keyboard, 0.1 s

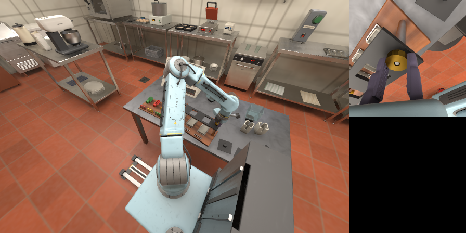R 287 615 451, -1 100 1, 31 1 -95, 29. Base. Camera 778, 0 76 65, 100 0 0

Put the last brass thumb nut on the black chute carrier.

> z15
